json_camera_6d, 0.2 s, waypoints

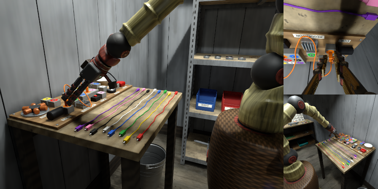R -269 11 718, -70 62 35, -22 28 -93, 22. Base. Camera 310, 0 -95 -31
{"arm": {"position": [-0.269, 0.011, 0.718], "rotation": [0.679, 0.731, 0.057, -0.223, 0.279, -0.934], "gripper": 0.022}, "base": [0.000, 0.000, 0.000]}

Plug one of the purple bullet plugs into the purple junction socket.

{"arm": {"position": [-0.266, -0.007, 0.712], "rotation": [0.681, 0.730, 0.055, -0.224, 0.280, -0.934], "gripper": 0.025}, "base": [0.000, 0.000, 0.000]}
